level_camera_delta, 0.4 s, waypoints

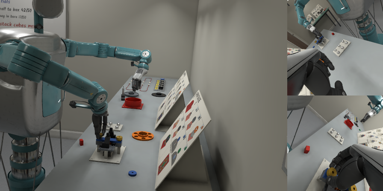R -150 448 1090, 0 100 0, 19 0 98, 20, tips 15 29 124, 24 64 125, 6 64 125. L -17 387 1620, 0 100 0, 29 0 96, 20, tips 17 -22 106, 17 -72 107, 6 -43 74. Base. Camera 533, 2 24 97, 100 -7 0

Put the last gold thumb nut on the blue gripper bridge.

R500498500500417500507t500497500i500503500m500503500 L500500501500500500501t500501500i500500500m500500500 B500500500
